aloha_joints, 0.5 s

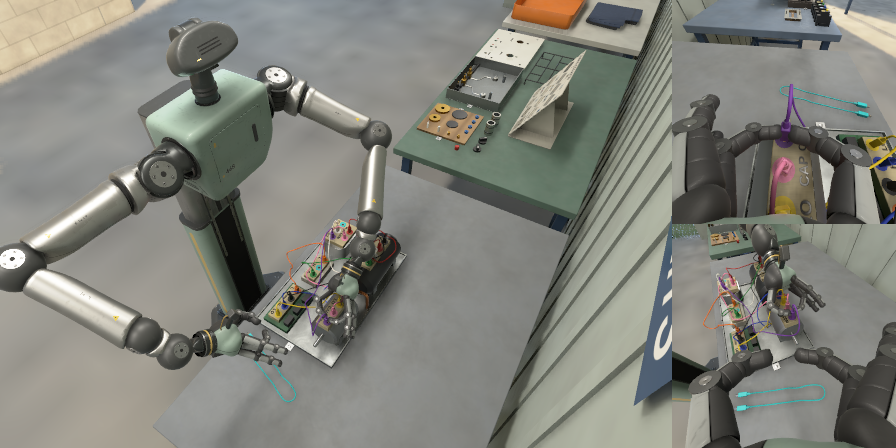R joints 37 99 -65 116 -19 39 141, 430 -320 253, 30 81 -51, 94 -34 3, 22, tips 0 -21 129, 23 103 129, 0 19 131, -23 101 131. L joints 71 20 -107 85 -9 14 151, 515 -169 131, 1 -88 -47, -100 0 -3, 4, tips 0 13 129, 23 -78 145, 0 -9 130, -23 -81 144. Torso joints 822. Base. Camera 905 -640 1247, -38 54 -75, 84 55 -4
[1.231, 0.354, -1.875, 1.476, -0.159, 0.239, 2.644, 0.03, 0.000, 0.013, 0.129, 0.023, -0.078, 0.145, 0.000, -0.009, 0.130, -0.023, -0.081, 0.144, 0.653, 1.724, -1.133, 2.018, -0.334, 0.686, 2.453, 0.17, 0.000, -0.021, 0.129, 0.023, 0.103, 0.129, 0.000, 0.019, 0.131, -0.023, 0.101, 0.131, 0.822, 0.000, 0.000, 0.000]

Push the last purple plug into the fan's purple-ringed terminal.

[1.217, 0.349, -1.873, 1.456, -0.153, 0.255, 2.636, 0.00, 0.000, -0.009, 0.112, 0.023, -0.078, 0.145, 0.000, 0.024, 0.100, -0.023, -0.077, 0.146, 0.654, 1.719, -1.128, 2.013, -0.341, 0.688, 2.454, 0.17, 0.000, -0.021, 0.129, 0.023, 0.103, 0.128, 0.000, 0.019, 0.130, -0.023, 0.104, 0.128, 0.821, 0.000, 0.000, 0.000]
